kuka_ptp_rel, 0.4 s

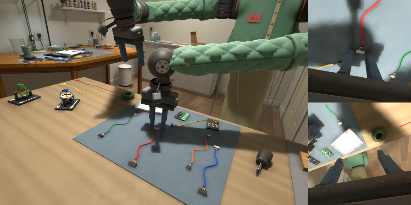R joints 79 45 -78 84 -88 104 -134, 848 -323 197, -26 3 -97, -11 -99 0, 82. L joints 76 4 -90 59 78 -82 70, 913 -148 19, 0 0 -100, 24 -97 0, 29. Torso joints 702. Camera 1342 119 338, -75 -50 -43, -58 81 6

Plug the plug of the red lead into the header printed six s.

L: PTP_REL {A1 -0.37, A2 -0.16, A3 -0.02, A4 -0.45, A5 -0.25, A6 0.28, A7 -0.24}
